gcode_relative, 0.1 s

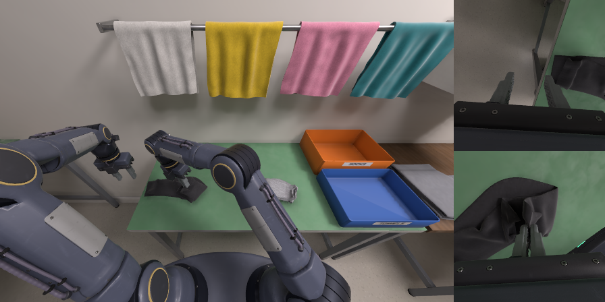R 412 180 59, -13 -25 -96, -43 -86 28, 3. L 431 429 88, 0 0 -100, 14 -99 0, 48. Base. Head 0 45. Camera 54 2 622, 71 0 -71, 0 -100 0

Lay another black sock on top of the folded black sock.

T1 G91 G1 X1.4 Y4.3 Z-7.1 A-0.5 B0.2 C0.5 S1.3
